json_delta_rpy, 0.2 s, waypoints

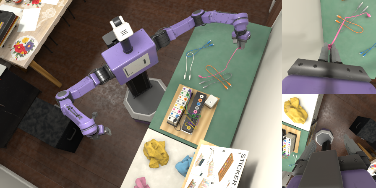R 441 -419 1209, 0 0 -100, -36 -93 0, 94. L 433 611 1170, 32 4 -95, -89 -32 -31, 12. Base. Camera 901 -167 2490, -39 6 -92, 51 84 -17

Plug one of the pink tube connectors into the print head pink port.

{"right": {"position": {"x": 0.2, "y": 0.1, "z": 0.0}}, "left": {"position": {"x": -42.4, "y": 42.1, "z": 68.1}, "rotation": {"roll": -4.6, "pitch": -4.3, "yaw": 4.2}, "grip": 0.00}}
